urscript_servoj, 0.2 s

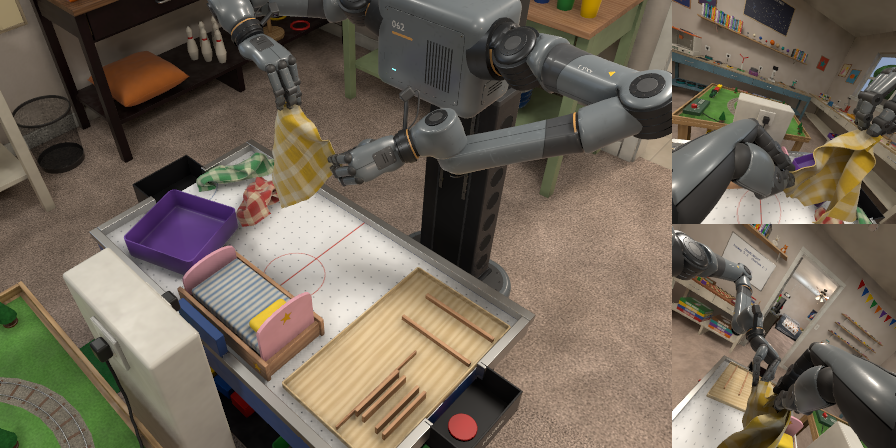R joints 50 74 -21 126 122 -61 -17, 457 -67 409, 0 35 -94, 18 92 34, 0, tips 15 40 125, 24 54 126, 6 54 125, -13 47 121. L joints 57 97 -80 144 -9 -17 161, 456 50 311, 6 -85 -53, -100 -6 -2, 0, tips 16 -38 124, 24 -50 125, 6 -48 125, -13 -47 121. Torso joints 630. Base. Camera 1134 754 1070, -50 -53 -69, -70 72 -4
servoj([0.8700, 1.2941, -0.3598, 2.2009, 2.1257, -1.0572, -0.2957]) # right
rq_move(255) # right
set_thumb([0.015, 0.040, 0.125]) # right
set_index([0.024, 0.054, 0.126]) # right
set_middle([0.006, 0.054, 0.125]) # right
set_ring([-0.013, 0.047, 0.121]) # right
servoj([0.9918, 1.6896, -1.3919, 2.5090, -0.1586, -0.2916, 2.8108]) # left
rq_move(255) # left
set_thumb([0.016, -0.038, 0.124]) # left
set_index([0.024, -0.050, 0.125]) # left
set_middle([0.006, -0.048, 0.125]) # left
set_ring([-0.013, -0.047, 0.121]) # left
set_torso([0.630])
set_base([0.000, 0.000, 0.0000])

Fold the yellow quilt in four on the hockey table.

servoj([0.8670, 1.2943, -0.3602, 2.2021, 2.1250, -1.0556, -0.2977]) # right
set_thumb([0.020, 0.070, 0.113]) # right
set_index([0.023, 0.036, 0.119]) # right
set_middle([0.006, 0.045, 0.121]) # right
servoj([1.3508, 1.7289, -1.7206, 2.5158, -0.1028, -0.2596, 2.7867]) # left
set_thumb([0.020, -0.063, 0.113]) # left
set_index([0.023, -0.035, 0.118]) # left
set_middle([0.006, -0.040, 0.121]) # left
set_torso([0.631])
set_base([0.000, 0.000, 0.0002])
